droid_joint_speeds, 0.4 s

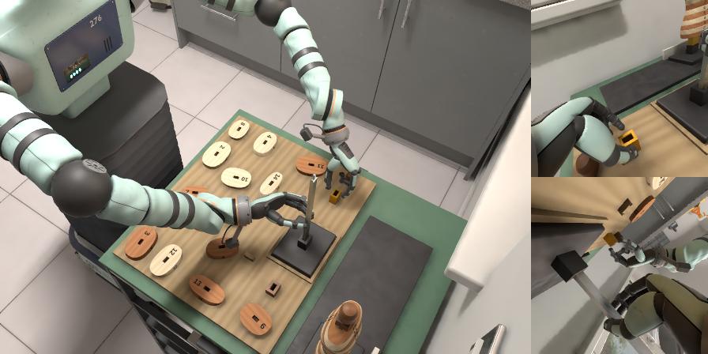R joints 93 28 -122 79 -30 -64 83, 651 2 133, 100 5 3, -4 100 -4, 15, tips 12 25 104, 18 53 105, 4 52 106. L joints 65 47 -67 71 77 -35 59, 652 157 51, 0 -46 -89, -100 0 0, 17, tips 13 -19 104, 13 -60 105, 5 -36 62. Torso joints 227. Base. Camera 856 -448 983, -32 48 -82, 83 55 -1

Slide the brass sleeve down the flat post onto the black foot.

[0.01, 0.08, 0.00, 0.28, 0.13, -0.17, -0.13, 0.33, 0.000, -0.051, 0.000, 0.000, 0.052, 0.000, 0.000, 0.054, -0.003, -0.03, -0.07, -0.01, -0.10, 0.00, 0.06, -0.08, 0.79, 0.000, 0.000, 0.000, 0.000, 0.000, 0.000, 0.000, 0.000, 0.000, 0.000, 0.000, 0.000, 0.000]
